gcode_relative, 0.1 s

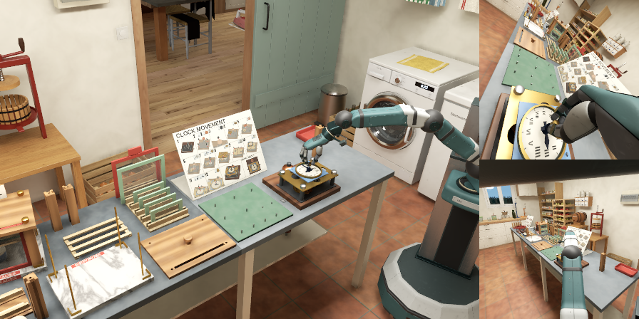R 478 -617 152, 1 -3 -100, 55 -84 3, 8, tips 15 34 124, 21 56 126, 4 58 126. Base. Camera 2038 14 1186, -72 -46 -53, -55 83 3

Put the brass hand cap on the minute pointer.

G91 G1 X0.3 Y-0.2 Z-1.4 A-0.2 B0.1 C0.0 S0.0
